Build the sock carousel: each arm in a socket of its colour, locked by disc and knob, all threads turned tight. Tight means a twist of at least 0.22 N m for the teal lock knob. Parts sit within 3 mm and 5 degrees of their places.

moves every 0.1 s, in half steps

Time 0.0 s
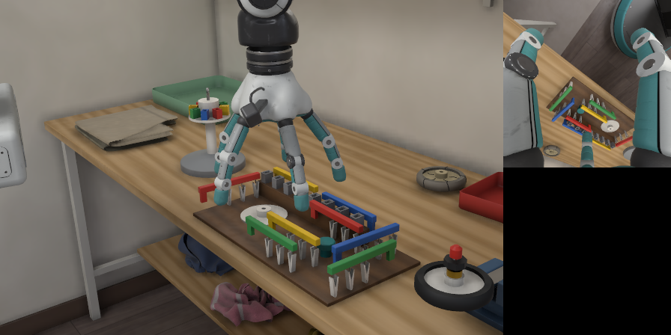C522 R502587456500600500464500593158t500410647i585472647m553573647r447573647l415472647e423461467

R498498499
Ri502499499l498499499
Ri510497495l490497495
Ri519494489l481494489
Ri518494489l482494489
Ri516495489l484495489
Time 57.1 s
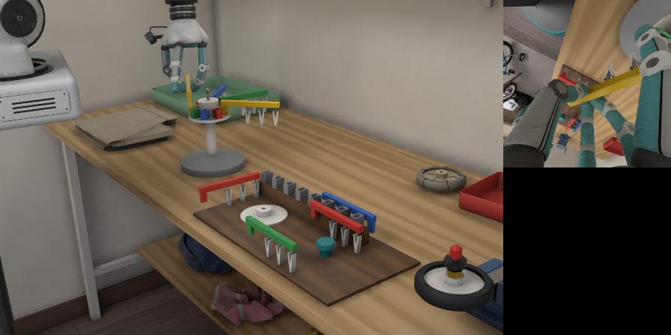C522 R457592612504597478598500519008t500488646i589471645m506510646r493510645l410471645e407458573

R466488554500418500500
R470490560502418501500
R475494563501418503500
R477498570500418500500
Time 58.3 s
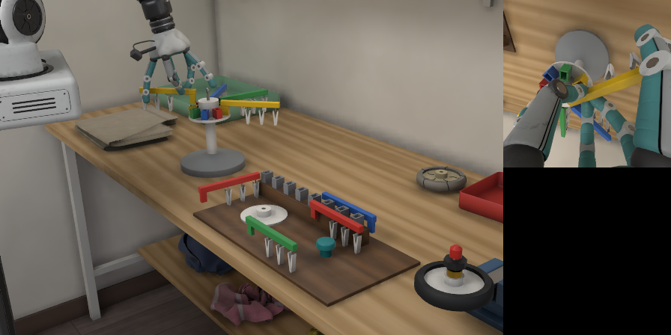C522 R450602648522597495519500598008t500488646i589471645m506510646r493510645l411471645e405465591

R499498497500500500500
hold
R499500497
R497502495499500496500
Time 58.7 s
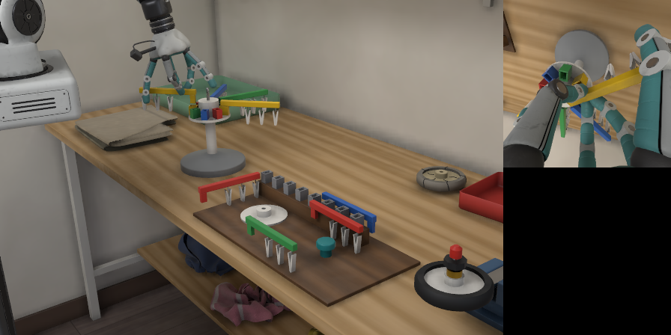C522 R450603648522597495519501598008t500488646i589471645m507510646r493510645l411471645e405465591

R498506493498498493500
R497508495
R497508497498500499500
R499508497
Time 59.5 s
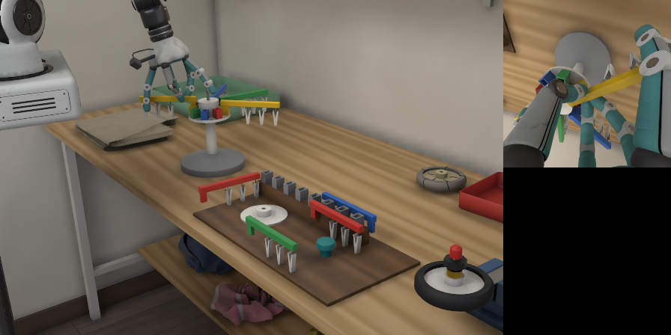C522 R450607648525597493518502598008t500488646i589471645m507510646r493510645l411471645e406467594

R499508497
R499508497
R499508497
R499506497
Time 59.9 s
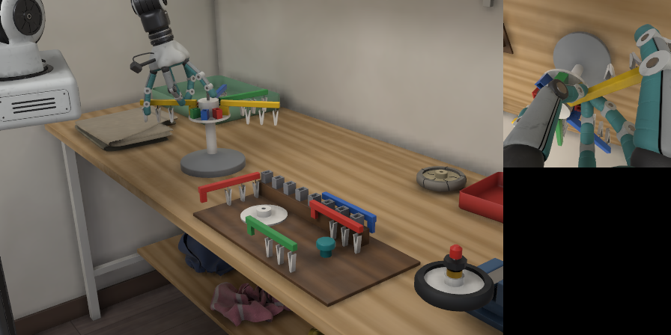C522 R449610648525597494518502598008t500488646i589471645m507510646r493510645l411471645e407468595

R499502497
hold
Rt501522485m493479486r506483489
hold
Rt500512493m496489494r503491495
R499500496t500501500m499500500r501500500
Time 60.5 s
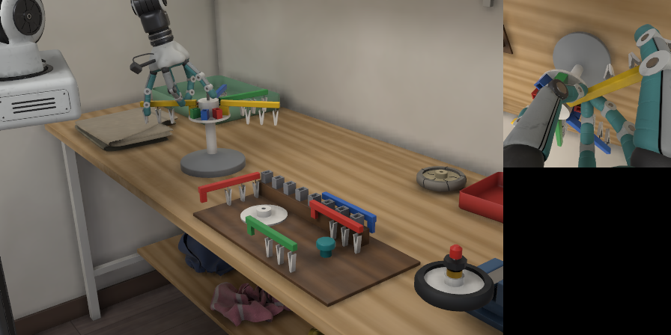C522 R449610648525597494518502598008t500488646i589471645m507510646r493510645l411471645e407468596

Rt500499500m500501500r500501500
Rr499501500
R501500498t500499499m501500499
R501498498m501500499r499500499
R499490497t500497499m502502499r498502499
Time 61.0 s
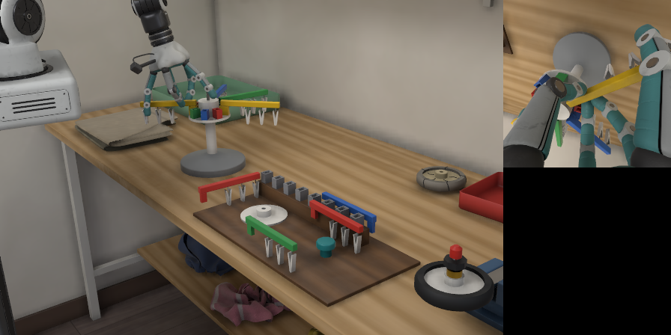C522 R450610648525597493518502598013t500485646i589471645m508512646r492512646l411471645e407468596

R499478497m502502500
R501466490
R508458475502502501500t500499501i510497495r499501501l490497495
R516462451501506503500t500499501i513496492m501501501l485495491
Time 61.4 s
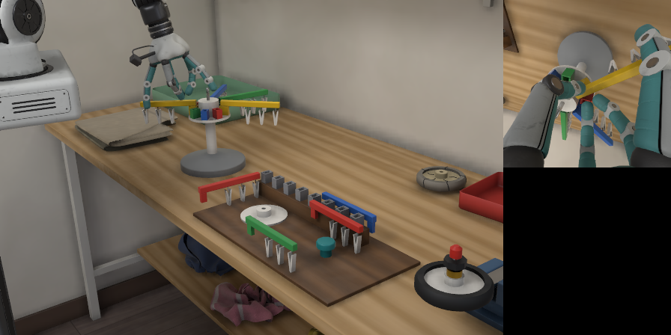C522 R450604646525597494519501598017t500483646i591470644m509514646r490514645l409471645e405465591

R528478421500510506500i513496492r499501502l485495491
R536494400501514509500i513496491l488496491
R542506390503516509500l490496492
R543514386505520510500i508497494m501500500l493497493
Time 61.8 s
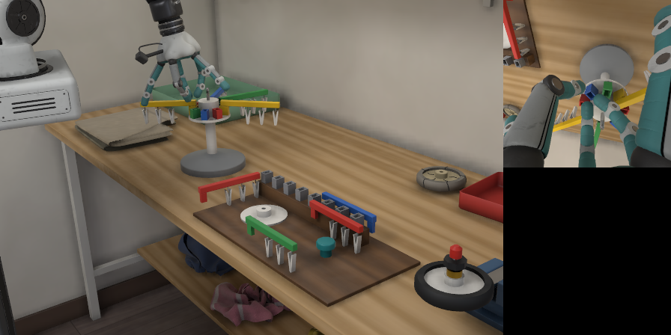C522 R458602626518598493528501596019t500482646i607465634m510514647r490515647l393465634e408460580

R541520385505522512500i506498495
R541522387504524514500
R541524387506526514500
R543524386506526513500l498499498
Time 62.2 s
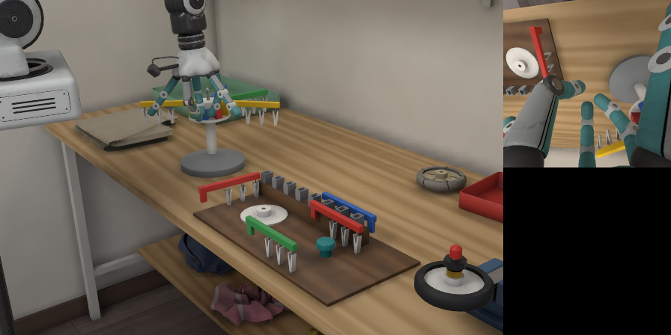C522 R467607601506600496545501589020t500482646i613463629m511514647r490515647l392465633e416460571

R541526385507526511500l495499496
R539526386509526511500
R541526387508526513500l496499496
R541528385509524511500l497499497
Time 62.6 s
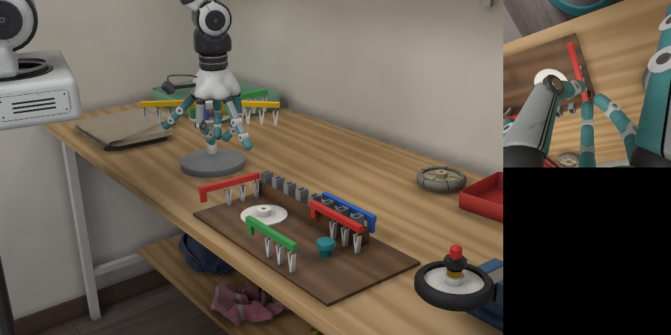C522 R476613577496600502562500579020t500482646i613463629m511514647r490515647l389464631e427463561

R541528385510524509500
R541528387508524509500
R541528387508522509500l496499496
R541528387508520507500l497499497
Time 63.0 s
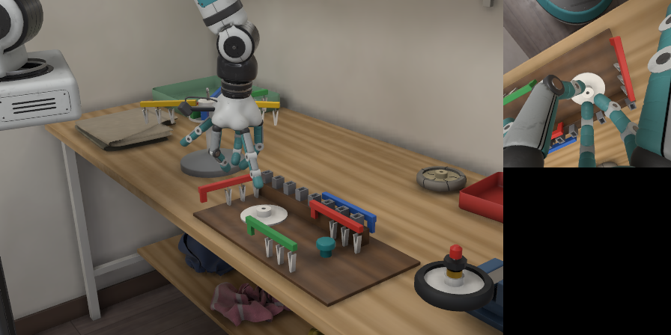C522 R485620552490599511575500567020t500482646i613463629m511514647r490515647l389464631e439470547

R541530387508518507500
R536530396507516504500
R531526409503512503500
R525522430
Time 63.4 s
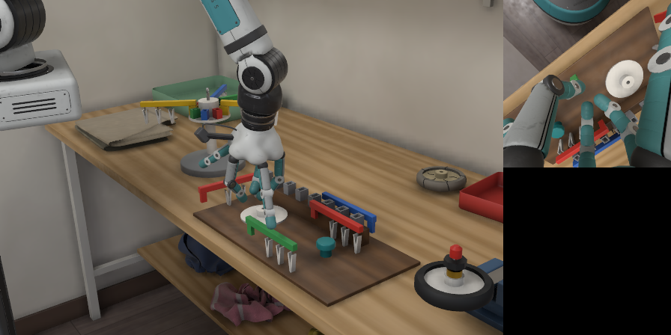C522 R493626530487597519582500557020t500482646i613463629m511514647r489515647l389464631e447480532

R514518456500502500500
R505510478
R501502492
hold
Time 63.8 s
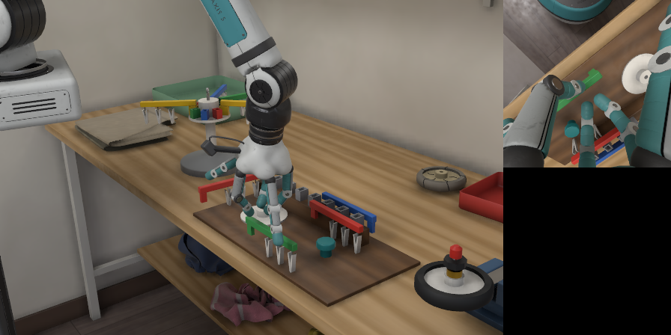C522 R496629523487597519583500556020t500482646i613463629m511514647r489515647l389464631e449483528

hold
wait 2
R497498501
R499498504
hold
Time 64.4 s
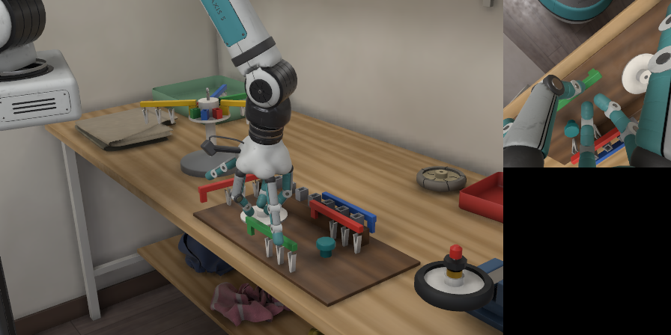C522 R496629524487597519583500556020t500482646i613463629m511514647r489515647l389464631e449483528

hold
hold
R496510499
R496520499
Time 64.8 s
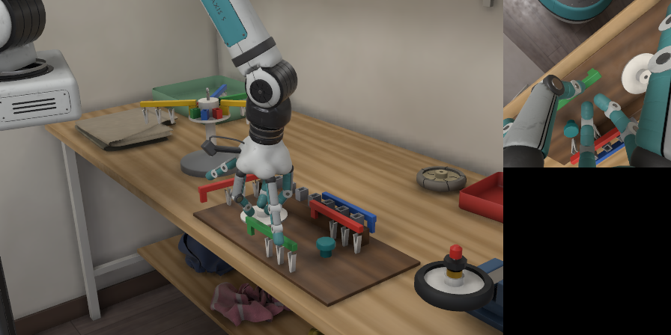C522 R496630524487597519583500556020t500482646i613463629m511514647r489515647l389464631e450484528

R496526499
R498524499
R497520501
R497512501
